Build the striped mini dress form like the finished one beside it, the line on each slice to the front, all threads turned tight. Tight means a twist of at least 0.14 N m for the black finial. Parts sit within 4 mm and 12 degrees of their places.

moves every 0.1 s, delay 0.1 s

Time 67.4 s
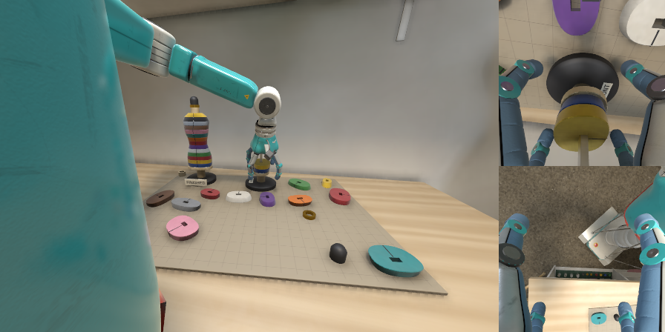C518 R578458214489594468436518575126t500427623i572500623m500572623r428500623e584418159 L508548381498595531434522428102t500558623i558500623m500443623r442500623e443470355 E556518

L500496498
L500488492
L501482483
L503484470499501500500
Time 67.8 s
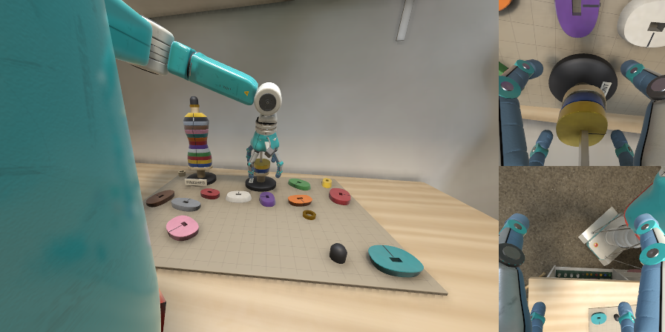C518 R578458214489594468436518575126t500427623i572500623m500572623r428500623e584418159 L509545379498595531434522428102t500558623i558500623m500442623r442500623e442469355 E556518

L508490461497502500500
L520496463493503500500
L533500471489505500500e528505503
L542504480487506500500e538508502
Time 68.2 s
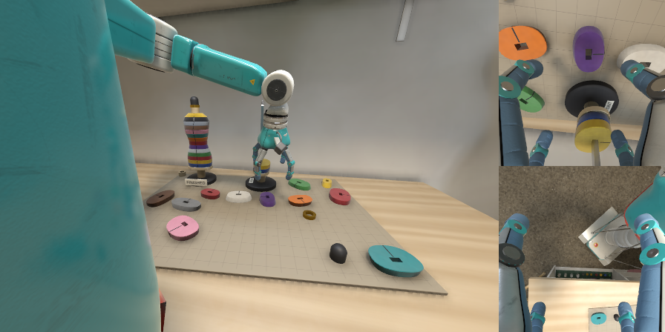C518 R578458214489594468436518575126t500427623i572500623m500572623r428500623e585418160 L516542364500597524431517429102t500558623i558500623m500442623r442500623e445468356 E556518

L547507487487505500500
L550509492489504500500
L550510495491504500500
L550511496493504500500
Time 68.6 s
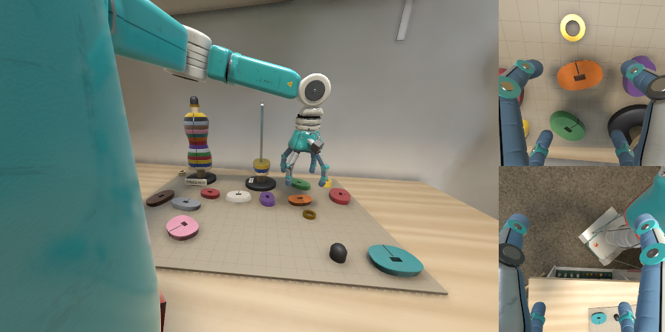C518 R578458214489594468436518575126t500427623i572500623m500572623r428500623e584418159 L539546358500600504425503433102t500558623i558500623m500442623r442500623e469475355 E556518

L550511497494503500500
L547510497495503500500
L542509498496503500500
L533507499497502500500
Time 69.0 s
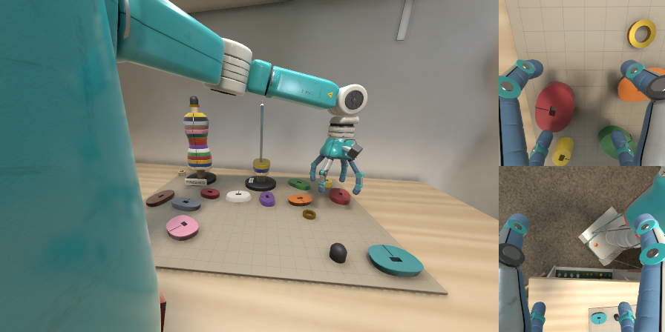C518 R578458214489594468436518575126t500427623i572500623m500572623r428500623e584418159 L558551357499600496422497437102t500558623i558500623m500442623r442500623e486482349 E556518

L523504500
L511501500500500500500
hold
hold
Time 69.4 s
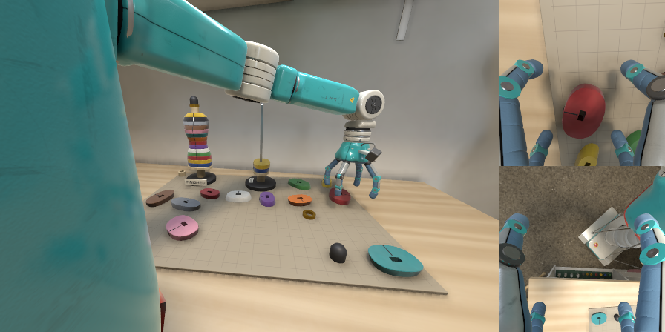C518 R578458214489594468436518575126t500427623i572500623m500572623r428500623e584418159 L567553356499600493422495438102t500558623i558500623m500442623r442500623e498486341 E556518

hold
L497510500
L496520500
L497522500
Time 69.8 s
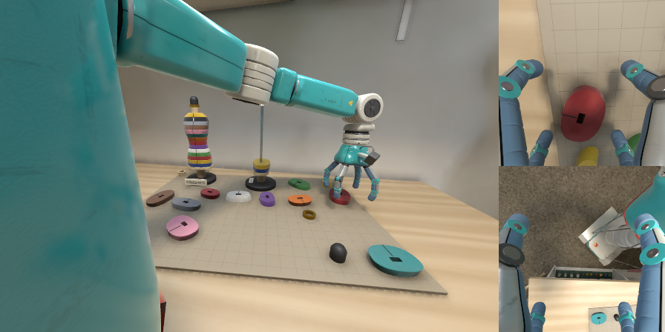C518 R578458214489594468436518575126t500427623i572500623m500572623r428500623e584418160 L566556357499600494422495438102t500558623i558500623m500442623r442500623e498487341 E556518

L499518500499499499500
L500509499
L499502500500500500500
L499500500
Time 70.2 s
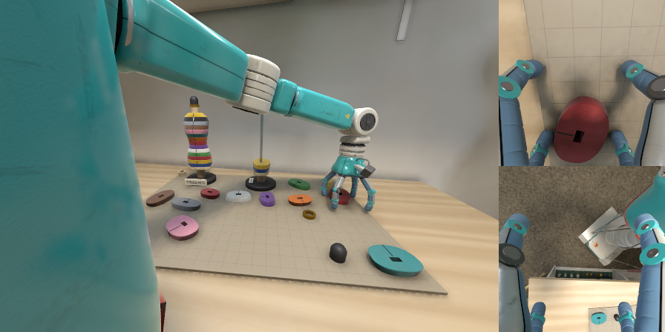C518 R578458214489594468436518575126t500427623i572500623m500572623r428500623e584418160 L566563357499600493422495437102t500558623i558500623m500442623r442500623e499491340 E556518

hold
Lt500494500i497500500m500505500r505500500
Lt500493500i489500500m500512500r512500500
Lt500490500i489500500
Lt500498501i497500501m500504501r505500501
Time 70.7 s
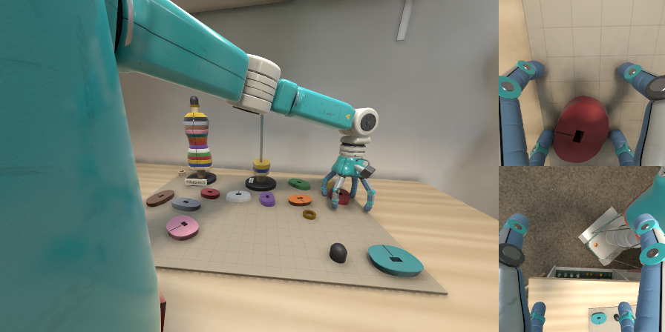C518 R578458214489594468436518575126t500427623i572500623m500572623r428500623e584418159 L566563357499600493422495437094t500553623i555500623m500445623r445500623e499491340 E556518

Lt500493500i491500500m500511500r512500500
Lt500487499i482500498m500521498r521500498
Lt500484498i476500496m500526496r526500496
Li483500497r524500497
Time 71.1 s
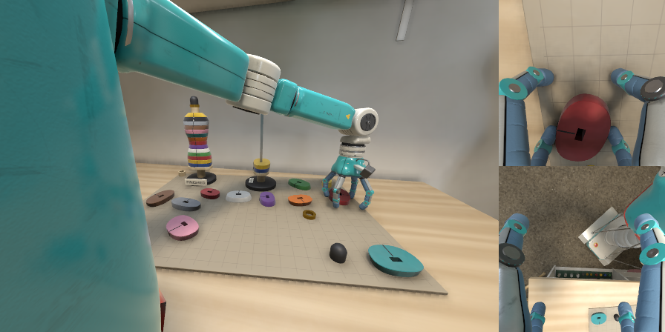C518 R578458214489594468436518575126t500427623i572500623m500572623r428500623e584418159 L566563357499600493422495438078t500544623i542500624m500452623r452500623e499491340 E556518

Lt500508501i512500501m500501500r502500500
hold
Lm500502500
Lm500504500
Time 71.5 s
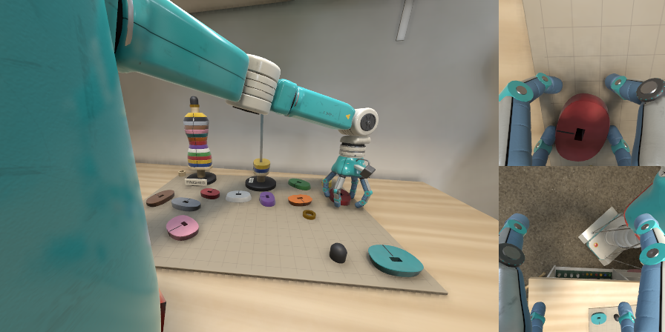C518 R578458214489594468436518575126t500427623i572500623m500572623r428500623e584418159 L566563357499600493422495438078t500542623i539500623m500451623r452500623e499491340 E556518

L499497500m500505500r503500500
L499488500r504500500
L499475500500498500500m500506500
L497465502500487500500r505500500
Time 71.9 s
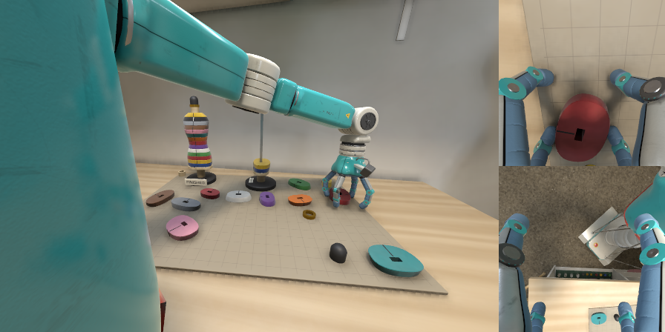C518 R578458214489594468436518575126t500427623i572500623m500572623r428500623e584418159 L565561357499600493422495438081t500546623i546500623m500451623r451500623e498490340 E556518

L495459505500475500500m500507500
L494455508500467500500m500507500r506500500
L493451511500462500500m500508500
L491451513500460500500r507500500
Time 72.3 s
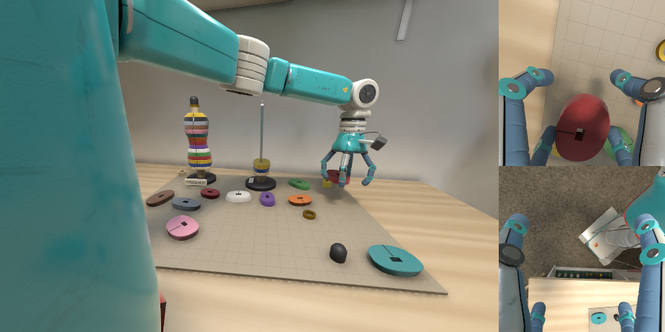C518 R578458214489594468436518575126t500427623i572500623m500572623r428500623e584418159 L564545359502600493446495416081t500546623i546500623m500452623r451500623e494481345 E556518

L490453514500459500500m500508500
L488456515500459500500m500508500r508500501
L486459516500459501500m500509500
L484462517500460501500m500509499r509500500e487478503
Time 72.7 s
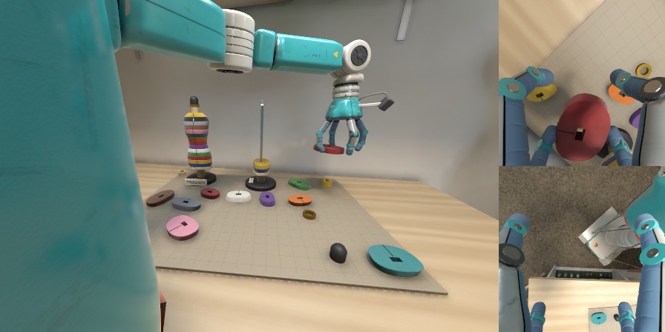C518 R578458214489594468436518575126t500427623i572500623m500572623r428500623e584418159 L560524365506600496505495400080t500546623i546500623m500452623r451500623e487470348 E556518

L482464518500460500500r510500499e485478503
L479466518500460500500m500509499
L476468518500459500500r510500499
L474470517500459500500m500510499r510500499
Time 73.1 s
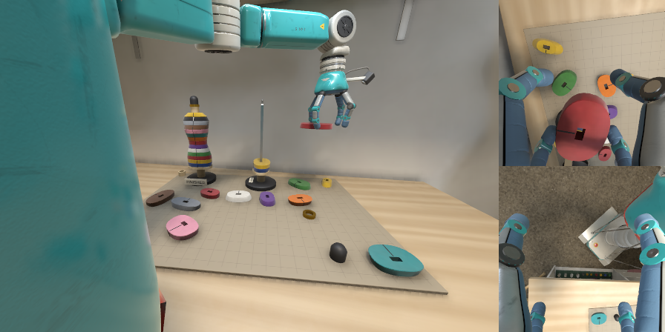C518 R578458214489594468436518575126t500427623i572500623m500572623r428500623e584418159 L552509373507600499562495421080t500546623i546500623m500452623r452500624e480461349 E556518

L471473516500460501500
L469475516500460501500m500511499r511500499
L467477515500460500500
L466479513500459500500
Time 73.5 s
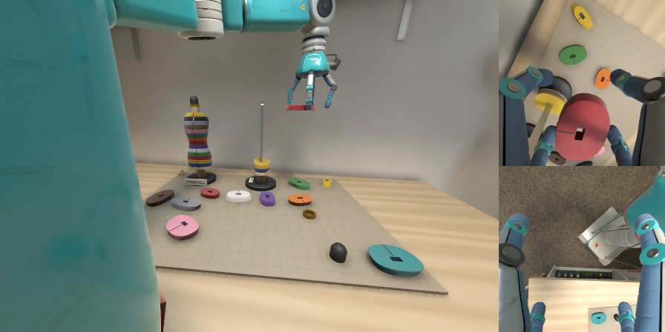C518 R578458214489594468436518575126t500427623i572500623m500572623r428500623e584418159 L540497381506600503596495472080t500546623i546500623m500452623r452500623e471455351 E556518

L465482511500459500500m500512500
L465485508500460501500
L464488506500460501500m500512499r512500498
L464491503500461500500m500513499
